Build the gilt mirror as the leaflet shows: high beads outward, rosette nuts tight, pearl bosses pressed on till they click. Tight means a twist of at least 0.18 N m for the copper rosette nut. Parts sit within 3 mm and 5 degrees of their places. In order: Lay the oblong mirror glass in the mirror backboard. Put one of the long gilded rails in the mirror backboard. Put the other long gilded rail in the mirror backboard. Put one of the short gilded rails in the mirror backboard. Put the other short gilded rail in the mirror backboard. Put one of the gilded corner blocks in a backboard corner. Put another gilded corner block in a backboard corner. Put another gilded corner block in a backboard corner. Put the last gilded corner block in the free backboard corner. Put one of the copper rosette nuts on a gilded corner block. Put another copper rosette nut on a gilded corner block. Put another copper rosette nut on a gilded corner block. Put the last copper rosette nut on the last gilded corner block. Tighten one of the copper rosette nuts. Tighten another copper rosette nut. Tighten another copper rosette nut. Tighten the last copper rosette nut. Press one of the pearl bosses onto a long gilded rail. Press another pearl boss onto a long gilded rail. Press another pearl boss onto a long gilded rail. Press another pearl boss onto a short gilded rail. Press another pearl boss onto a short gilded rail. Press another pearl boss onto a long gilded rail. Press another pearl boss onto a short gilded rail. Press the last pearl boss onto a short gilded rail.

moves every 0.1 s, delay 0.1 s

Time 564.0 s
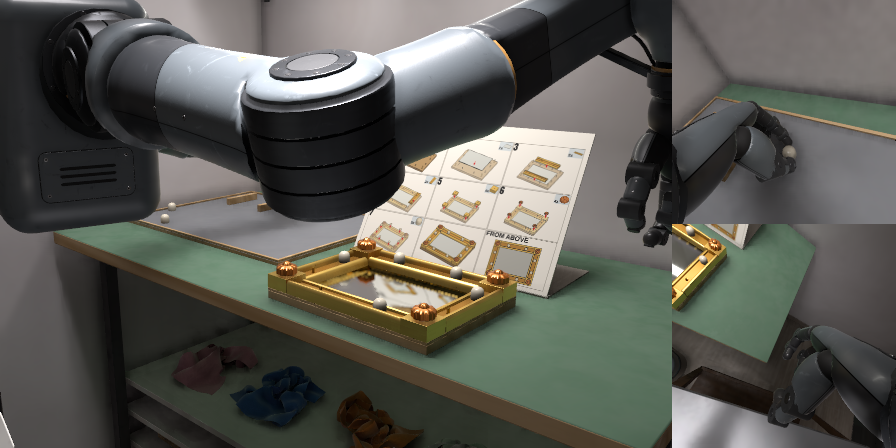C514 R573538399467591475572542555028t517516608i527577609m506544574r487540566e498510355 L478588661533594496509493401006t516469624i525436625m506457575r487460567e405532569

Lt501496499i500506498m500500499r500500498
Lt501491497i499508496m500500497r500500497
Lt501490497i499509497r500500497
Lt501489497i499509497m500500497r500500497
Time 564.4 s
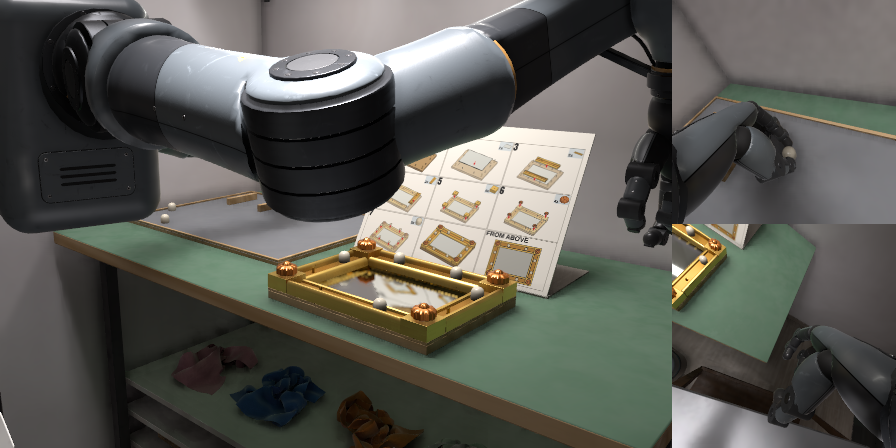C514 R573538399467591475572542555028t517516608i527577609m506544574r487540566e498510355 L478588661533594496509493401005t516469623i525439624m506456573r487460565e405532569

Lt502490497m500500497r500500497
Lm500500497r500500497
Lm500500497r500500497
L500494500
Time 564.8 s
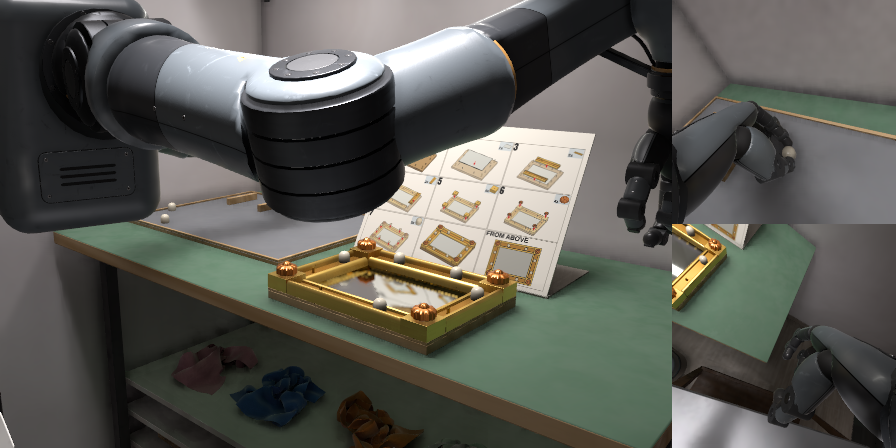C514 R573538399467591475572542555028t517516608i527577609m506544574r487540566e498510355 L479588661533594496509493401004t516468623i525439624m506456569r487460561e405532569

L500482501i499510497m500500497r500499497
L500469497500502500500e485489507
L501459489500504500500m500500497
L501463477500509500500m500499498r500499499
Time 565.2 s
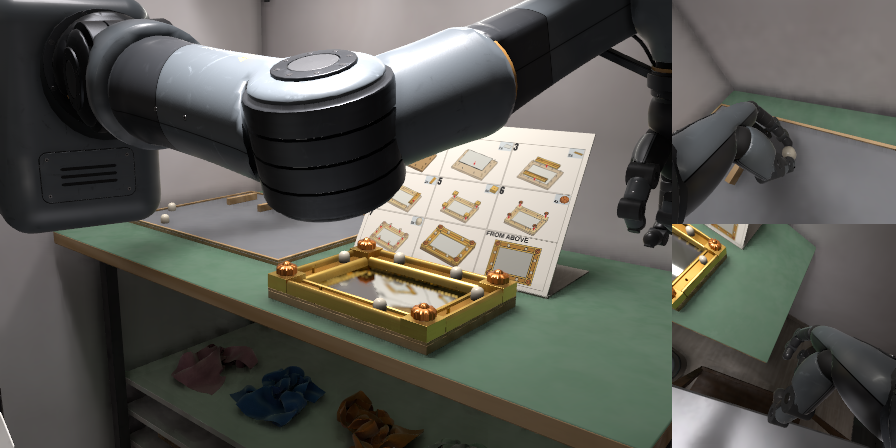C514 R573538399466591475572542555028t517516608i527577609m506544574r487540566e498510355 L479578660533594496507493400004t516468623i525439625m506456566r487459558e402530571

L503474463499515499500
L504486453499518500500
L505494450499519500500e467496499
L505498449499520500500
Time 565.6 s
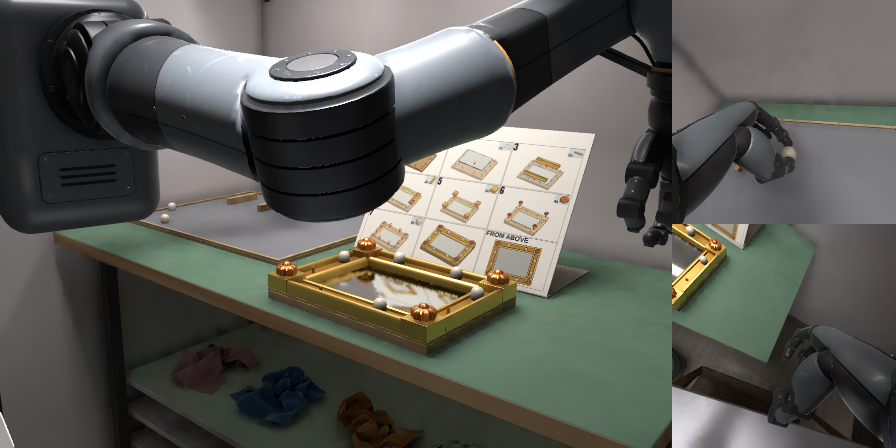C514 R573538399466591475572542555028t517516608i527577609m506544574r487540566e498510355 L480569642532594489485493401004t516468623i525439625m506455564r487458557e387528572

L505499448499521500500
L506499448499520500500
L506500448499520500500
L506500448499520500500
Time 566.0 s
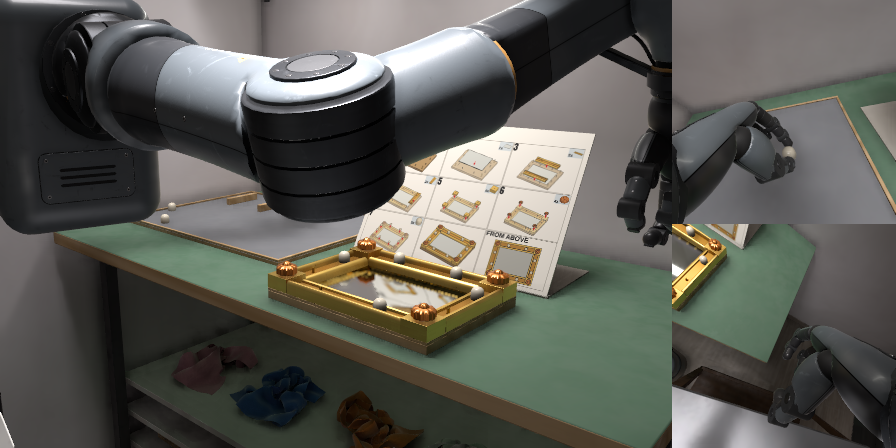C514 R573538399466591475572542555028t517516608i527577609m506544574r487540566e498510355 L483568619526594480456493410004t516468623i525439625m506455564r487458557e376526571

L506500448499520500500e487494498
L506499447499521500500e491494499
L506499447499521500500e494497499
L507500448499520500500e497498500
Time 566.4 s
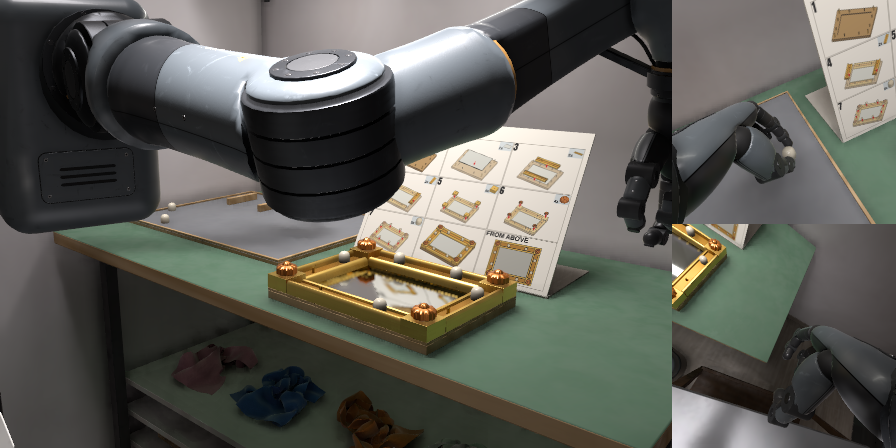C514 R573538399467591475572542555028t517516608i527577609m506544574r487540566e498510355 L485568596518594473431492428004t516468623i525439625m506455564r487458557e371524570

L507500448499520500500
L507499447499520500500
L507499447499520500500
L506499448499520500500
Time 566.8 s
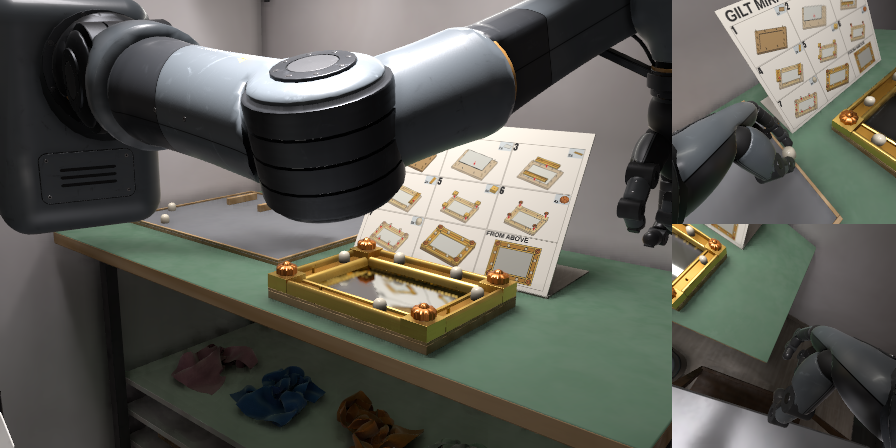C514 R573538399467591475572542555028t517516608i527577609m506544574r487540566e498510355 L488568572509594468413492452004t516468623i525439625m506455564r487458557e371524570

L506499448499520500500
L507499448500520500500
L507499447500520500500
L506499447499519500500t503491498m500500499r500499499
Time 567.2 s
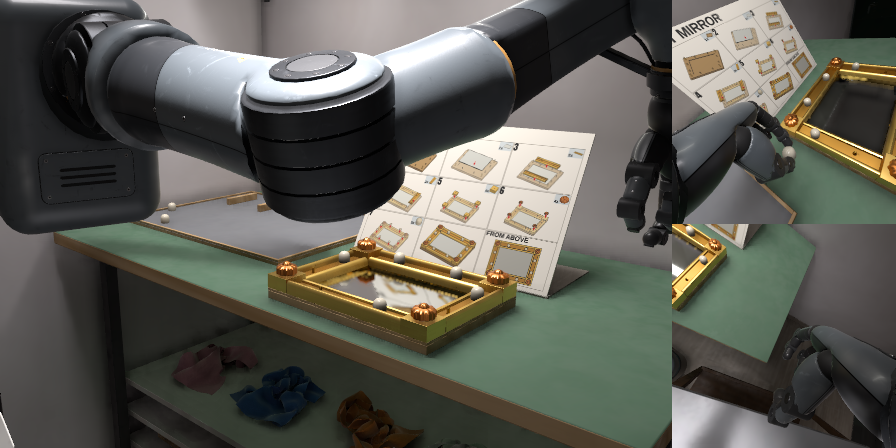C514 R573538399467591475572542555028t517516608i527577609m506544574r487540566e498510355 L490568549498594467402491480004t516468623i525439625m506455564r487458557e376527570

L506499448499519500500
L506499448500520500500
L507499448500520500500
L507500447500519500500
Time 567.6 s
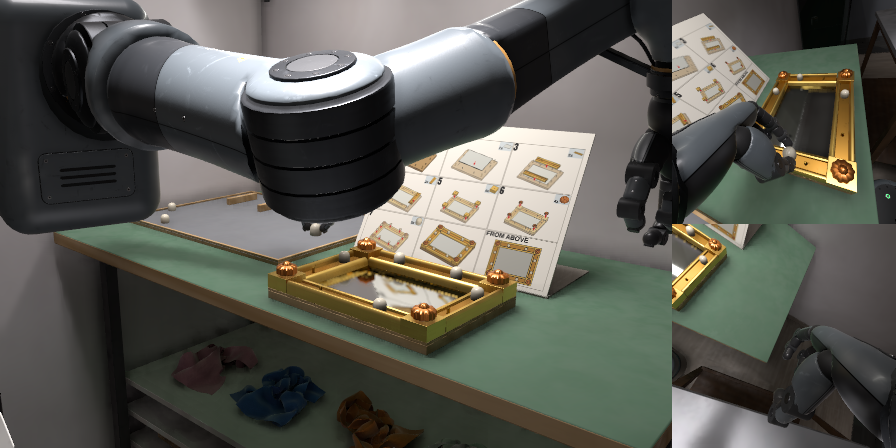C514 R573538399467591475572542555028t517516608i527577609m506544574r487540566e498510355 L492568526488594469401490510005t516468623i525439625m506455563r486457556e387532570

L506500447500519500500
L505505452499518500500
L504515461499515499500
L503523474500509499500
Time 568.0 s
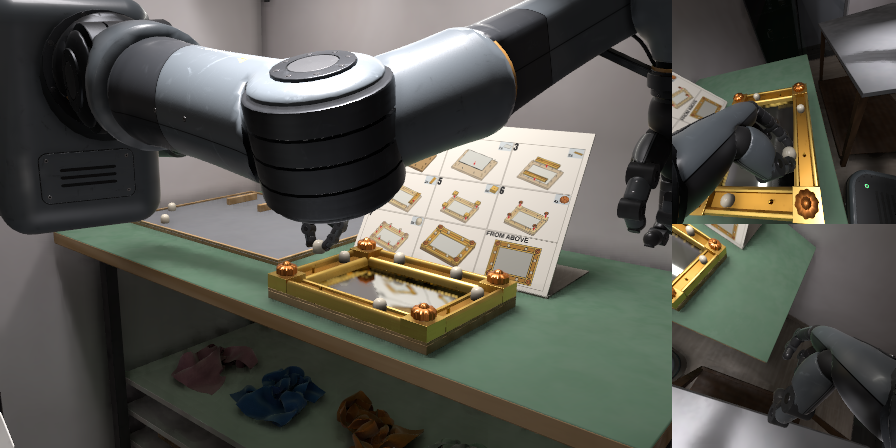C514 R573538399467591475572542555028t517516608i527577609m506544574r487540566e498510355 L495571504479594474408490538005t516468623i525439625m506455563r486457556e402537567

L501525489
L500520498
L500509500500500500500
L500502500
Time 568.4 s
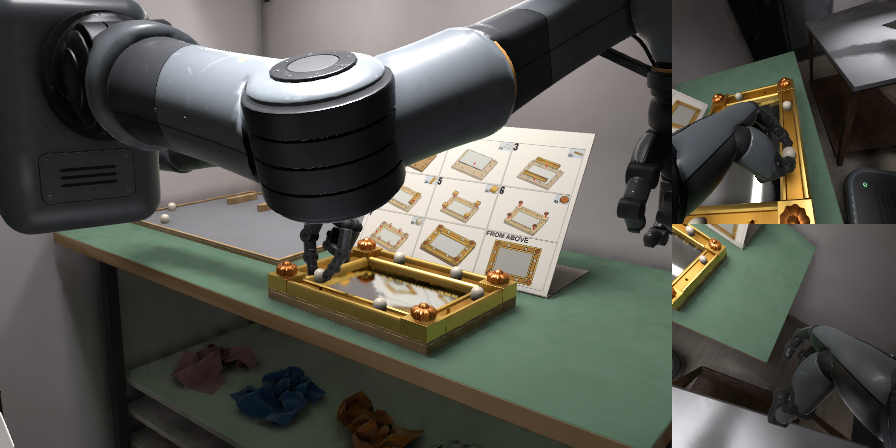C514 R573538399467591475572542555028t517516608i527577609m506544574r487540566e498510355 L495580499478594475410490543005t516468623i525439625m506455563r486457556e405542564

hold
hold
L500501501
L500503501499500500500
L500505500
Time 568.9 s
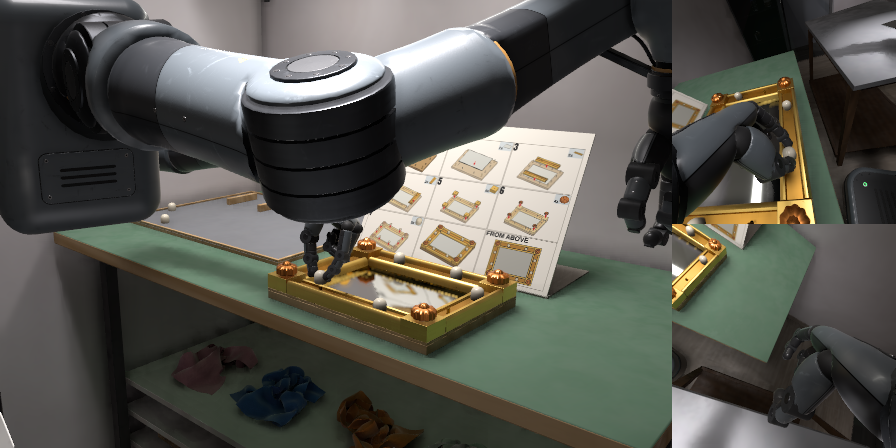C514 R573538399467591475572542555028t517516608i527577609m506544574r487540566e498510355 L495580499478594475410490543005t516468623i525439625m506455563r486457556e405542564

L500504500
L500503500
L500503500
L500503500
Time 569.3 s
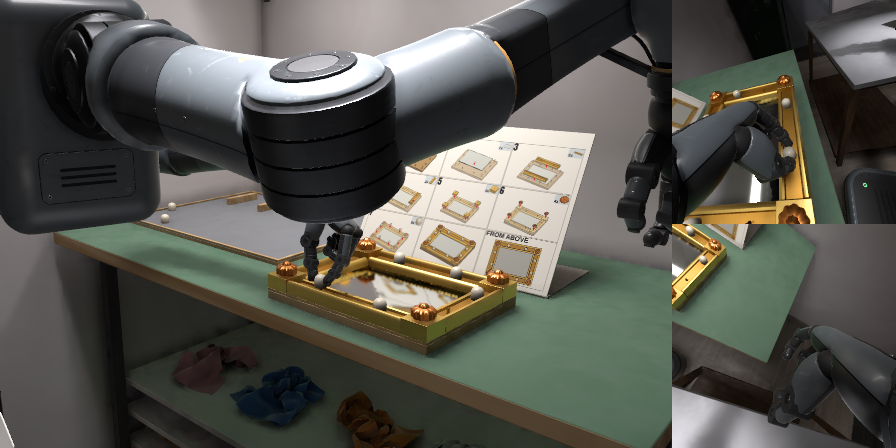C514 R573538399467591475572542555028t517516608i527577609m506544574r487540566e498510355 L495582499478594475410491543005t516468623i525439625m506455563r486457556e405542563

L500503500
L500503500
L500503500
L500503500
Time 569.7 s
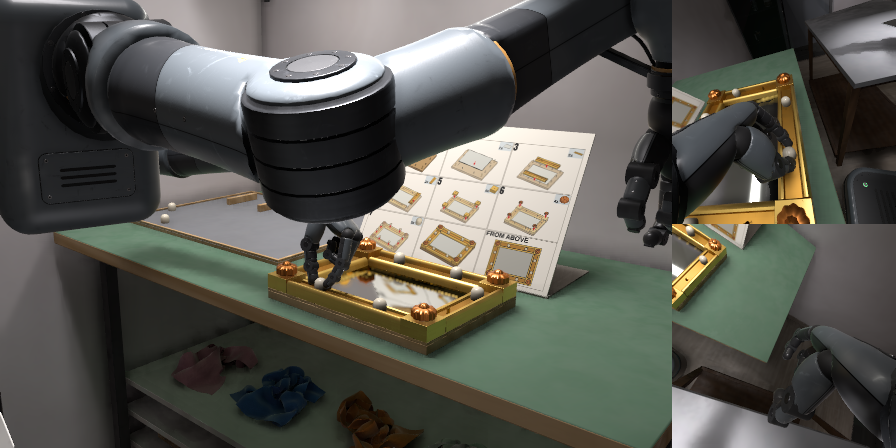C514 R573538399467591475572542555028t517516608i527577609m506544574r487540566e498510355 L495584499478594475410490543005t516468623i525439625m506455563r486457556e405543563

L500503500
L500503500
L500500500
hold
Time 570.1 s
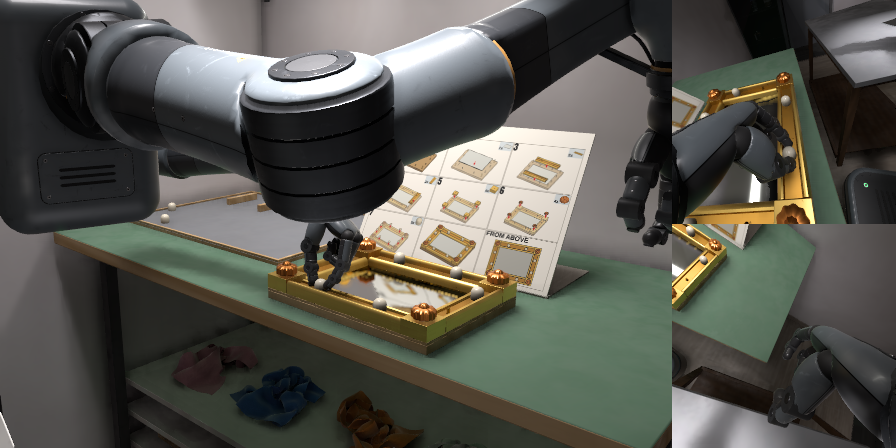C514 R573538399467591475572542555028t517516608i527577609m506544574r487540566e498510355 L495584499478594474410491543005t517469623i525439625m506455563r486457556e405543563

hold
hold
hold
hold
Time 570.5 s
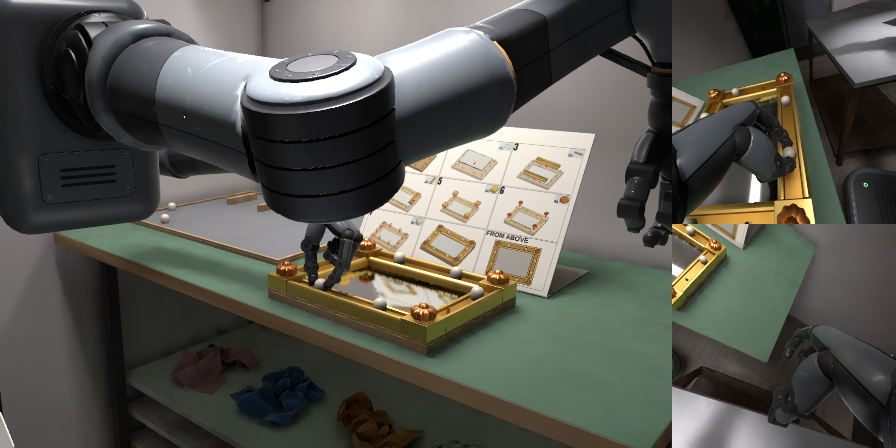C514 R573538399467591475572542555028t517516608i527577609m506544574r487540566e498510355 L495584499478594474410491543005t517469623i525440624m506455563r486457556e405543563

L500501500t502487496i499511496m500500501r500500501
L500502500t503480493i499517493
L500504500t503477492i498520492
L500505500
L500506500t504477491i498520491
L500507500t505478492i499519492m500500499
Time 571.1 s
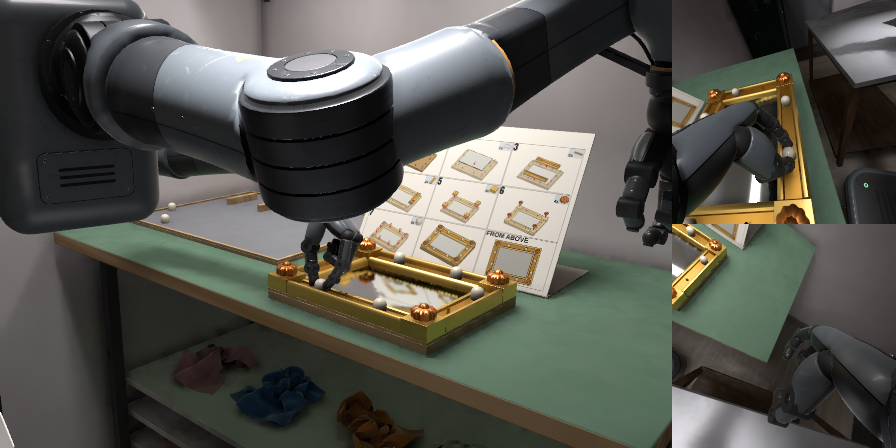C514 R573538399467591475572542555028t517516608i527577609m506544574r487540566e498510355 L495584499478594474410491543004t515468623i525441624m506455564r486457557e405543563

Li499518492r500500499
Lt505479493i499517493
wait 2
L500504500t502489497i499509497
L500502500t499500500i500501500
Lt500501500i500499500
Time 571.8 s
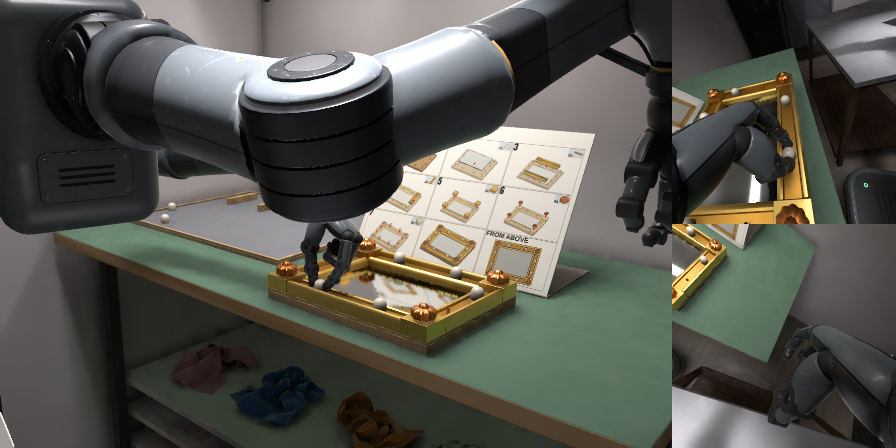C514 R573538399467591475572542555028t517516608i527577609m506544574r487540566e498510355 L495584499478594474410491543004t515469623i525440624m506455563r486457556e405543563

L500500500t500501500i500499500
L499490500t500501500i500498500
L499478502t500502500i500497500
L498472512501500499500t501505500i501494500m500501504r500501504
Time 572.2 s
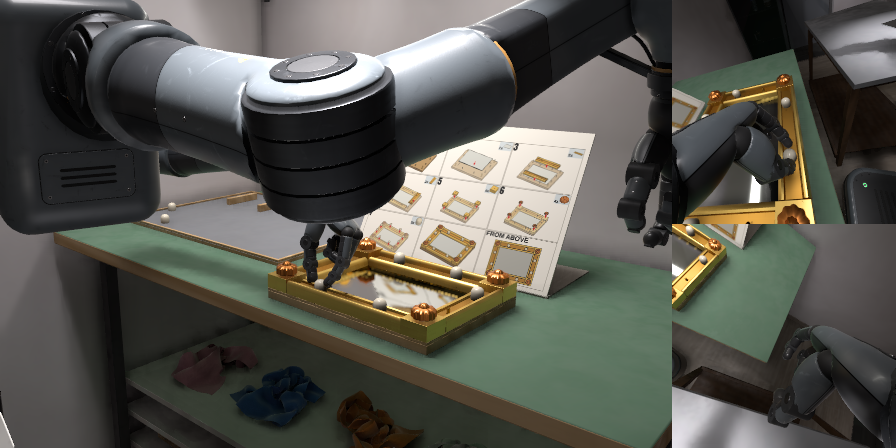C514 R573538399467591475572542555028t517516608i527577609m506544574r487540566e498510355 L495581499478594474410491543008t515471623i525438625m506455563r486457556e405543563

L496473524502499499500m500500506r500503506
L492483537502498499500t501503500i500496500m500500506r500502507
L489494547502498498500m500500506r500501506
L487499551502498498500t501501500m500500505r500500504
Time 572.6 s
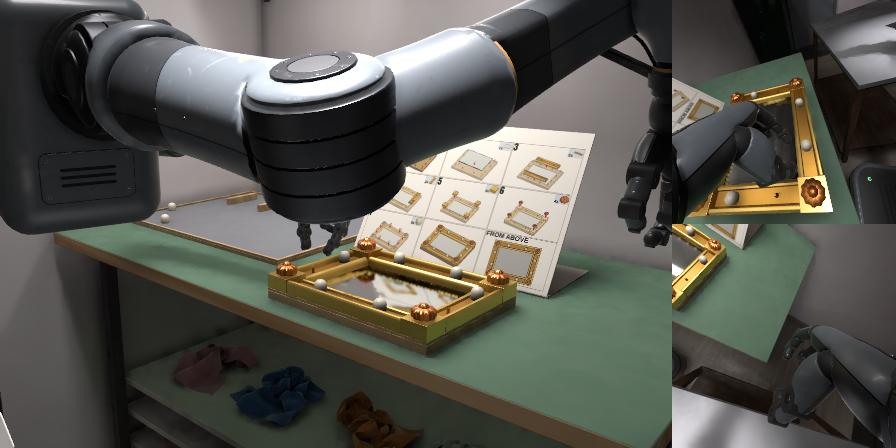C514 R573538399466591475572542555028t517516608i527577609m506544574r487540566e498510355 L493572512481595477409491541015t516475623i525432625m506456569r487460563e400536568

L486500550502498498500m500500504r500500503
L484501549502498498500
L482501549503498499500i500499500
L481500548503497499500m500500501
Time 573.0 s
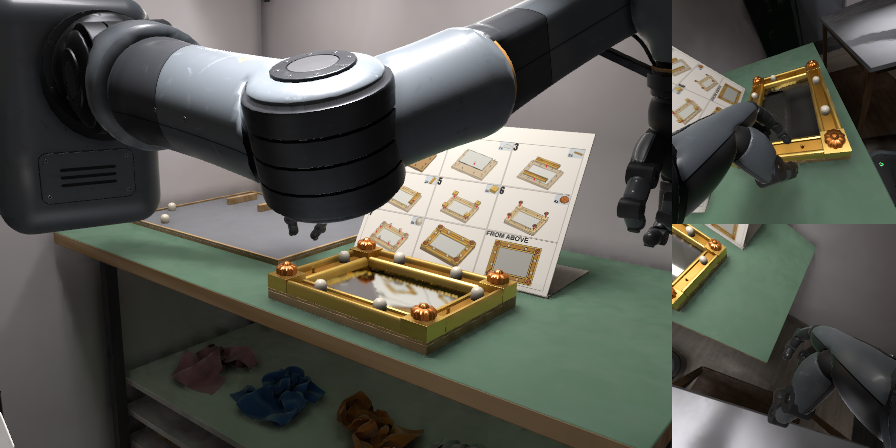C514 R573538399466591475572542555028t517516608i527577609m506544574r487540566e498510355 L486572534485597479407493537016t517476623i525432625m506456574r487460567e386529571

L479500547502497499500
L478501547502498498500
L476500546503498498500e475477499
L474500545503498499500
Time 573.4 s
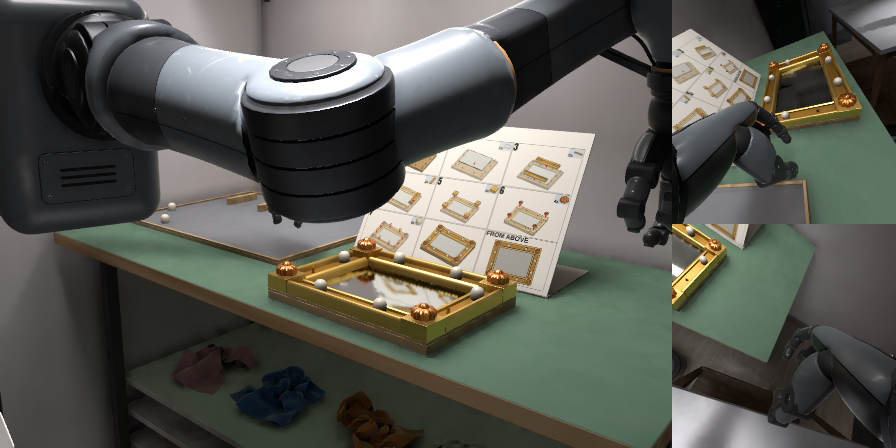C514 R573538399466591475572542555028t517516608i527577609m506544574r487540566e498510355 L477572555488598482406495534016t517476623i526431625m506456575r487460567e373521571

L473500544503498499500
L472501543503498499500
L471501543502498499500
L469500542502497499500
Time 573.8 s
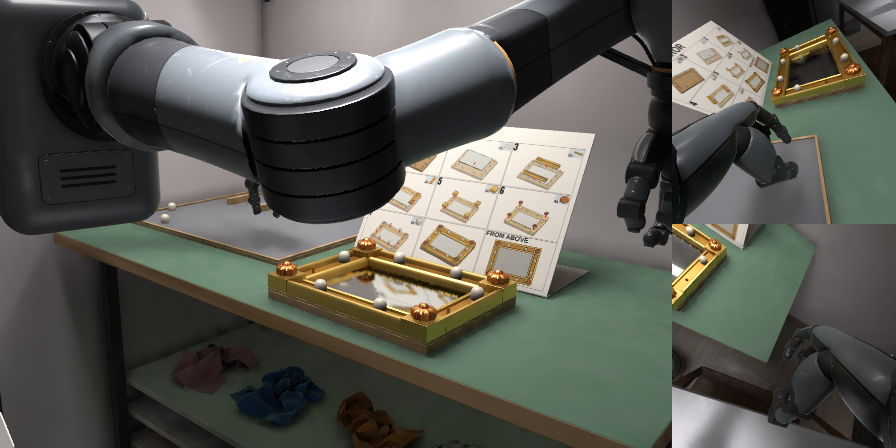C514 R573538399467591475572542555028t517516608i527577609m506544574r487540566e498510355 L465572575491599486405495530016t517476623i526431625m506456575r487460567e363512570

L467500540503497499500e483480493
L466500539503498499500e487480494
L465500539502498499500
L464501537502498499500
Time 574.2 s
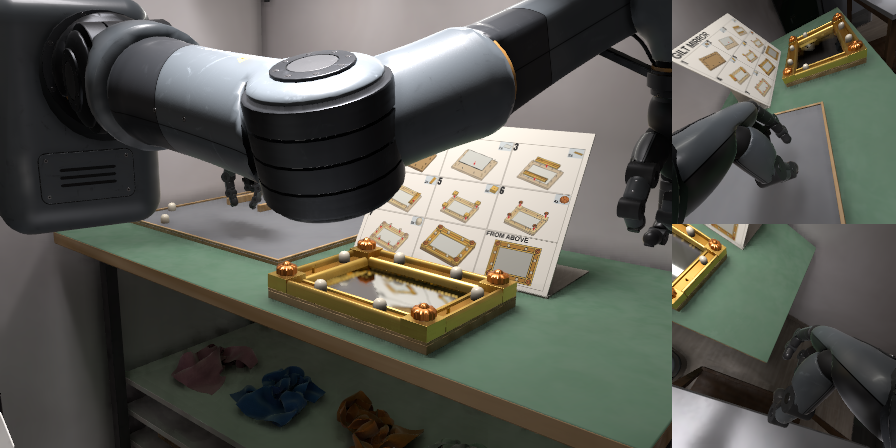C514 R573538399467591475572542555028t517516608i527577609m506544574r487540566e498510355 L450571593494599490404497527016t517476623i526431625m506456575r487460567e356503567

L462501536503498499500
L461500535503498499500e489495492
L460500533502497499500e490498493
L459500532502497499500e491501494
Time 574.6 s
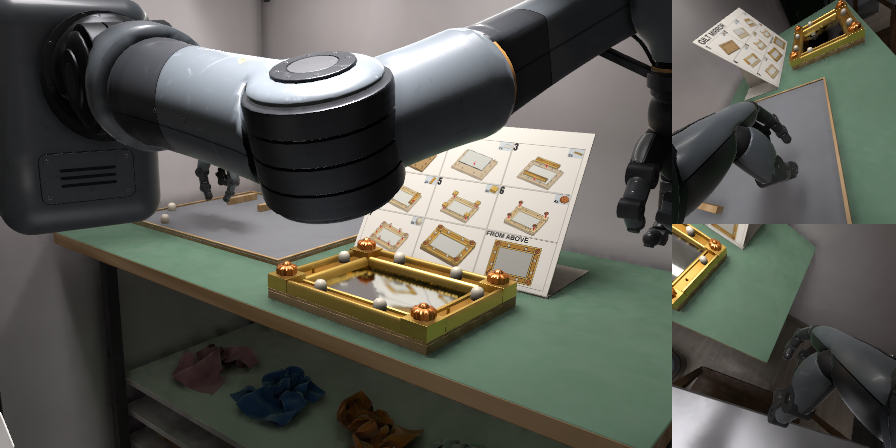C514 R573538399466591475572542555028t517516608i527577609m506544574r487540566e498510355 L434572609497600494403498523016t517476623i526431625m506456575r487460567e350500564

L458501531503498499500e491505493
L456501529503498499500e491507494
L456502527503498499500e492506495
L458508525503498499500e495509496
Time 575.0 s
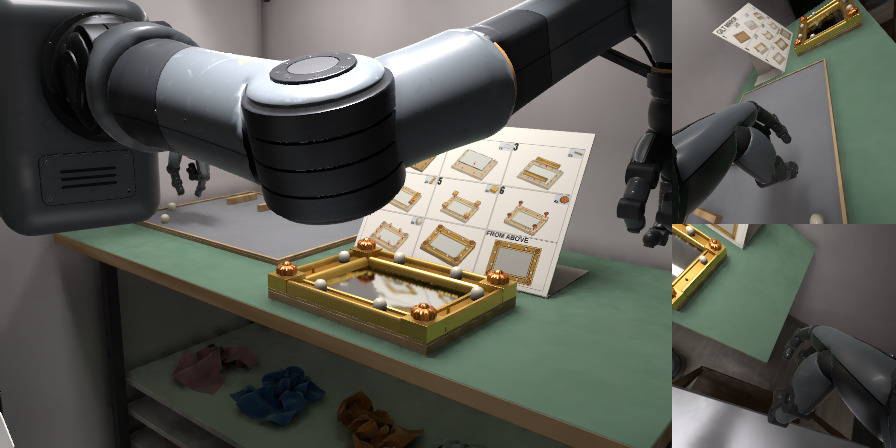C514 R573538399466591475572542555028t517516608i527577609m506544574r487540566e498510355 L415572623499600497402500520016t517476623i526431625m506456575r487460567e346503561

L462515521502498500500e499514499
L474520514e502514500
L487520507501499500500e503512502
L495513503
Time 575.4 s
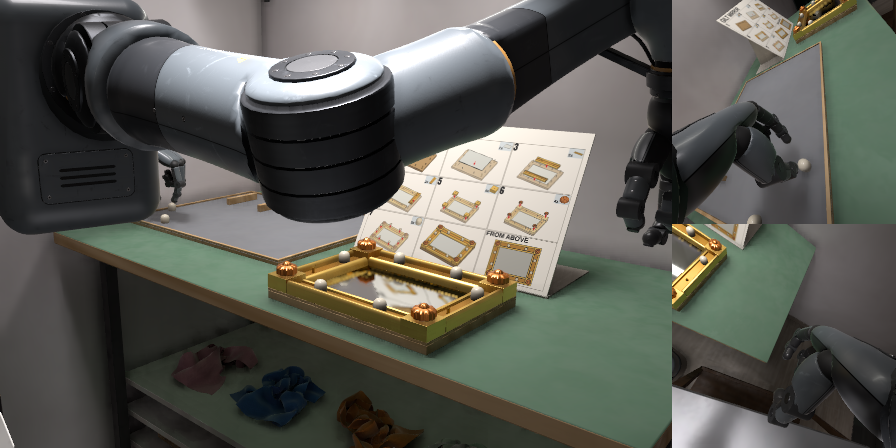C514 R573538399467591475572542555028t517516608i527577609m506544574r487540566e498510355 L401578631500600500402500518016t517476623i526431625m506456575r487460567e345508560

hold
hold
hold
L500504499
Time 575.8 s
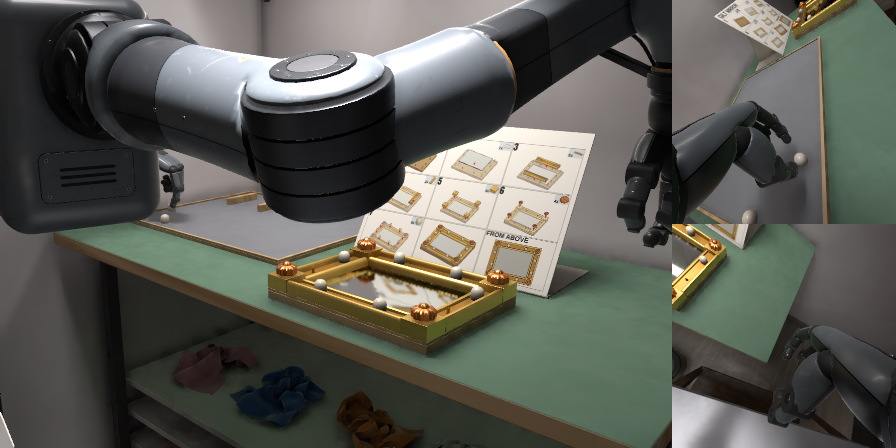C514 R573538399467591475572542555028t517516608i527577609m506544574r487540566e498510355 L400581632500600500401500517016t517476623i526431625m506456575r487460567e346510560

L500508499500499500500
L500511499
L500513499
L500512500
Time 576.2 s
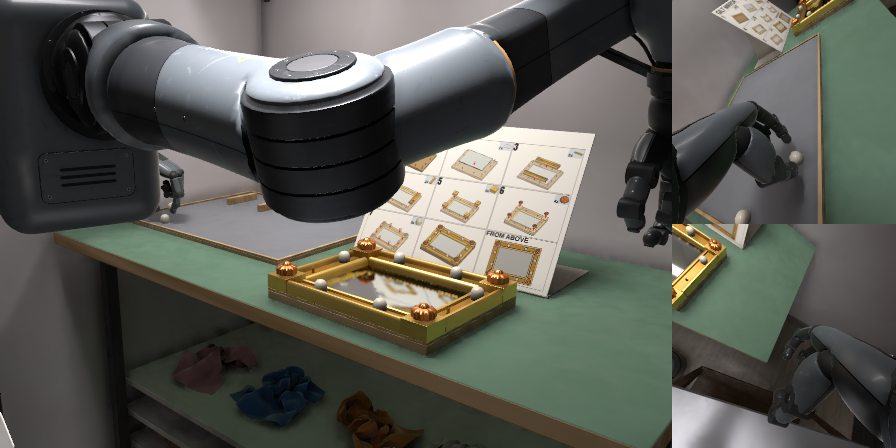C514 R573538399467591475572542555028t517516608i527577609m506544574r487540566e498510355 L400585631500600500401500516016t517476623i526431625m506456575r487460567e346511560

L500510500
L500507500
L500504500
hold
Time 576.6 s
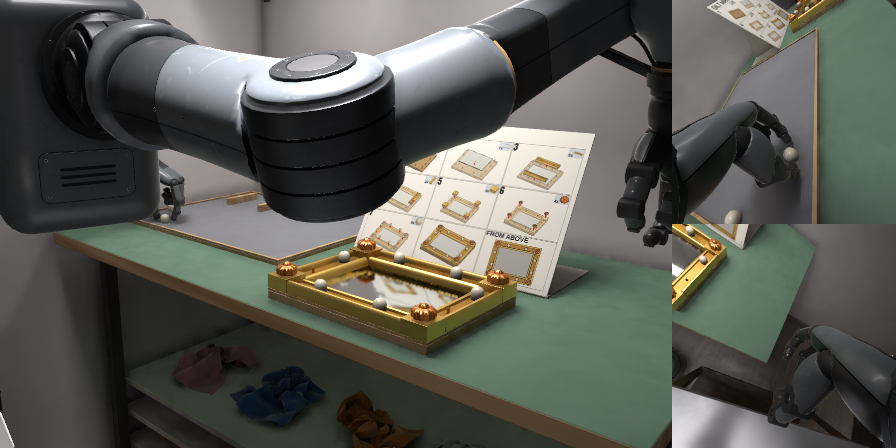C514 R573538399467591475572542555028t517516608i527577609m506544574r487540566e498510355 L400588631500600500401500516016t517476623i526431625m506456575r487460567e346514560

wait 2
Lt500495500i500504500
Lt500490500i499510500
Lt500498500i500501500
Lt501494499i500505499m500500498r500500498
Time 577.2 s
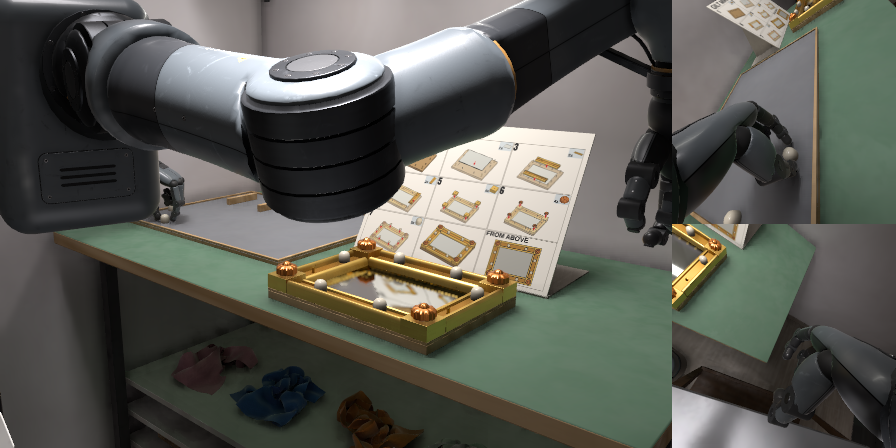C514 R573538399467591475572542555028t517516608i527577609m506544574r487540566e498510355 L400589631500600501401500516010t517472623i525435625m506456575r487460567e346515560

Lt500499500i500502500m500500499r500500499
Lt500495499i499507499m500500499r500500499
Lt500492498i499509497m500500497r500500497
Lt501491498i499509497
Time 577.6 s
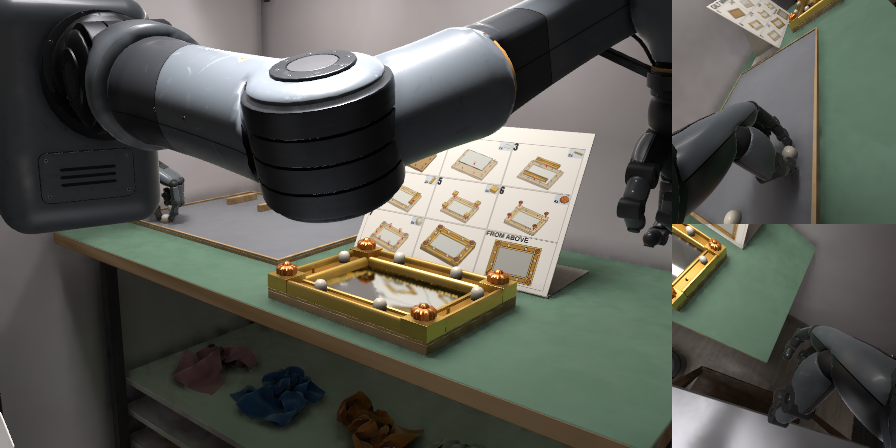C514 R573538399467591475572542555028t517516608i527577609m506544574r487540566e498510355 L400589631500600501401500516006t517470623i525438625m506456574r487460565e346515560

Lt502490497i499509497m500500497r500500497
Lm500500497r500500497
Lm500500497
Lm500500497r500500497
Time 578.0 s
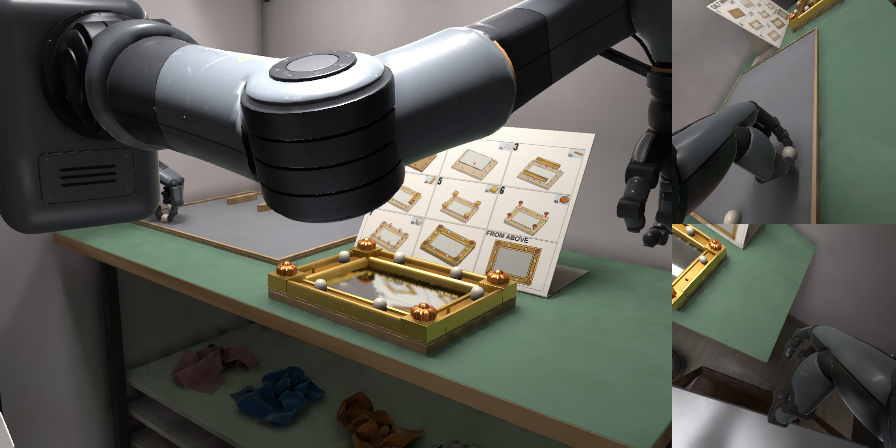C514 R573538399467591475572542555028t517516608i527577609m506544574r487540566e498510355 L400589631500600501401500516004t516468623i525439624m506456570r487460561e346515560

L500493500
L500481500m500500497r500499498
L504469498500502500500e496479500
L512460494500505500500
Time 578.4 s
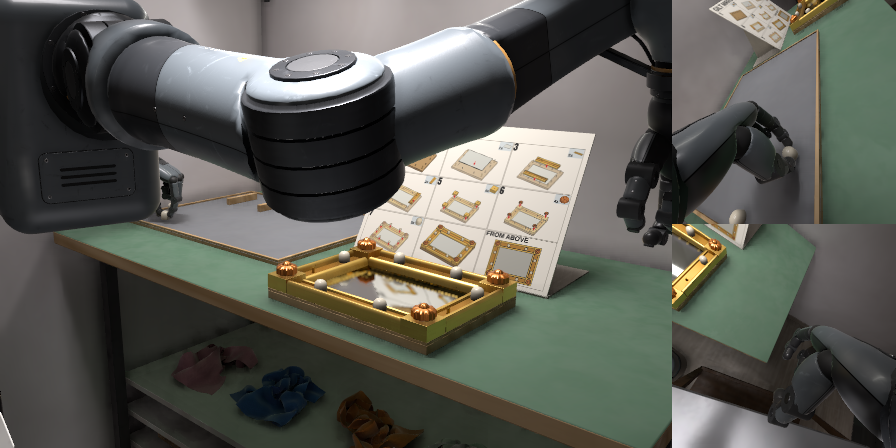C514 R573538399467591475572542555028t517516608i527577609m506544574r487540566e498510355 L400585631500600501401500516004t516468623i525439624m506456566r487459558e346512560

L523463487500510500500t503491498m500499498r500499499
L536476479499516500500
L544488475499519500500e513495510
L547496472500520500500
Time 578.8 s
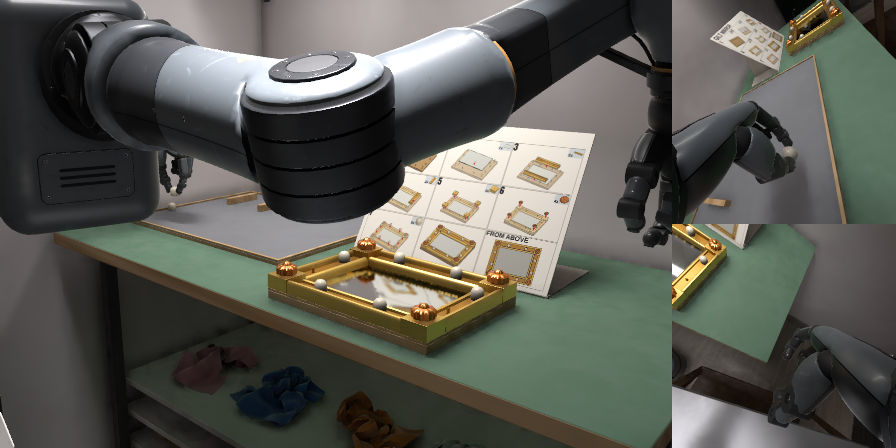C514 R573538399467591475572542555028t517516608i527577609m506544574r487540566e498510355 L410571625500600500405500531005t516468623i525439624m506455564r487458557e346505561

L546499470500520500500
L544500468499521500500
L543499466499521500500
L542499465500520499500
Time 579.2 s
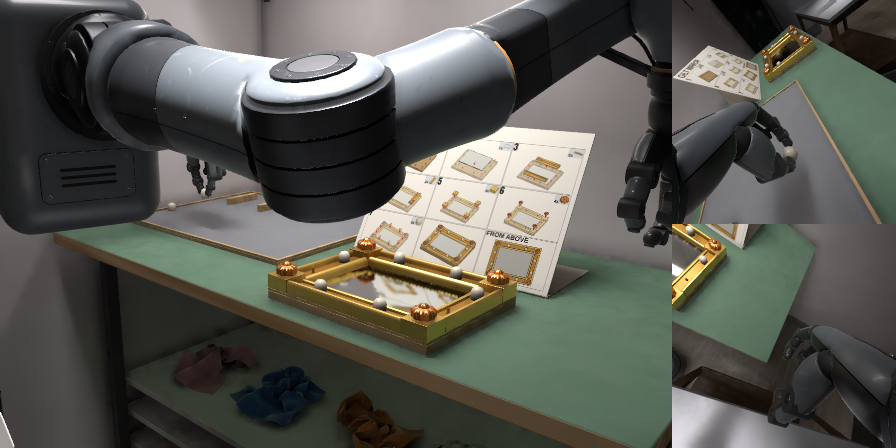C514 R573538399467591475572542555028t517516608i527577609m506544574r487540566e498510355 L430570612499600500419499559005t517468623i525439624m506455563r487458557e354508566

L540500464500520499500
L539500462500520500500
L538499461500520500500e527515508
L536499460500520499500e528515507
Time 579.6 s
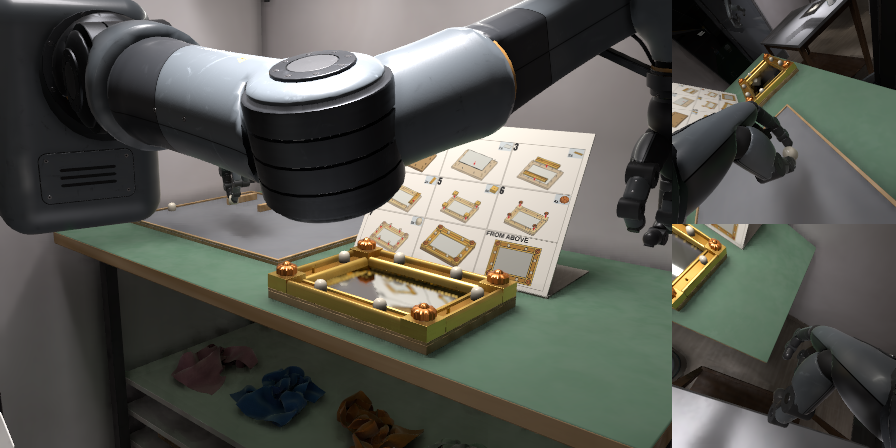C514 R573538399467591475572542555028t517516608i527577609m506544574r487540566e498510355 L448570596499600500441499581005t517468623i525439624m506455563r487458557e364516570

L535500458500521499500e531516506
L534500457500521500500
L532499457500520500500
L530499455499520500500
